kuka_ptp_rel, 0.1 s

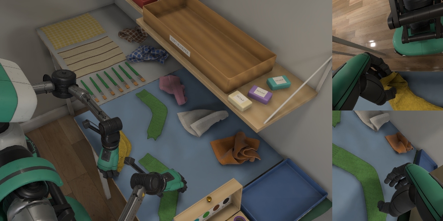R joints 68 96 -61 130 67 -52 37, 463 -326 83, 0 0 -100, 99 11 0, 42, tips 15 18 124, 21 75 125, 4 76 125, -13 76 122, -27 78 109. L joints 84 9 -82 99 84 -90 -60, 365 -89 24, 34 19 -92, 79 47 39, 32, tips 15 -24 123, 21 -70 125, 4 -72 125, -12 -69 122, -28 -71 109. Torso joints 171. Base. Camera 144 -751 1092, 39 54 -75, 82 -58 1

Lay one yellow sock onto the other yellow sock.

R: GRIP(42.6)
L: PTP_REL {A1 -1.41, A2 1.05, A3 1.40, A4 -1.04, A5 2.13, A6 0.69, A7 -2.24}
L: GRIP(22.8)
L: SET_thumb({thumb_x 1.2, thumb_y -7.3, thumb_z -1.3})
L: SET_index({index_x 0.0, index_y 4.0, index_z -1.0})
L: SET_middle({middle_x -0.3, middle_y 2.1, middle_z -0.2})
L: SET_ring({ring_x 0.0, ring_y 1.0, ring_z 0.0})
